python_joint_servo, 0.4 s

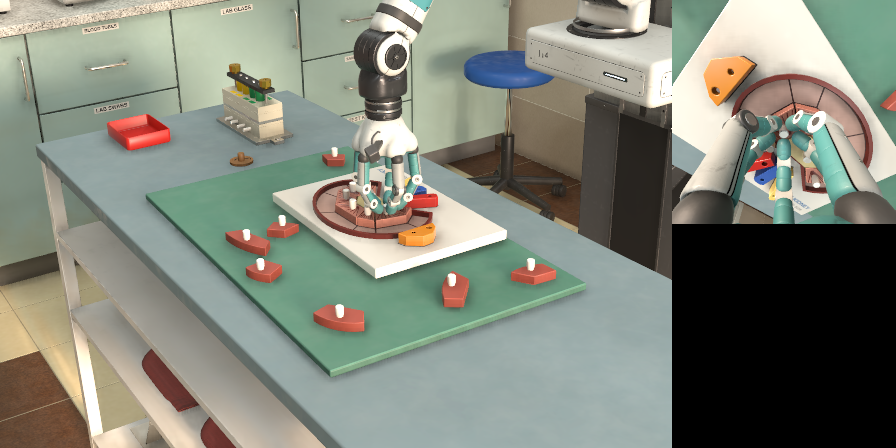R joints -4 38 105 3 36 100, 589 49 908, 2 3 -100, -14 -99 -4, 19, tips 0 -17 146, 16 -5 146, 11 15 146, -10 13 146, -18 -6 146. Torso joints 741. Base. Camera 1436 1347 1586, -45 -79 -42, -86 52 -4
arm.servo_j([-0.075, 0.671, 1.828, 0.057, 0.622, 1.743])
arm.gripper.move(0.019)
arm.move_thumb(0.000, -0.017, 0.146)
arm.move_index(0.016, -0.005, 0.146)
arm.move_middle(0.011, 0.015, 0.146)
arm.move_ring(-0.010, 0.013, 0.146)
arm.move_little(-0.018, -0.006, 0.146)
torso.move(0.741)
base.move(0.000, 0.000, 0.000)

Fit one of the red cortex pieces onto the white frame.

arm.servo_j([-0.113, 0.599, 1.852, 0.052, 0.669, 1.787])
arm.gripper.move(0.022)
arm.move_thumb(0.000, -0.019, 0.146)
arm.move_index(0.017, -0.005, 0.146)
arm.move_ring(-0.011, 0.015, 0.147)
arm.move_little(-0.019, -0.006, 0.146)
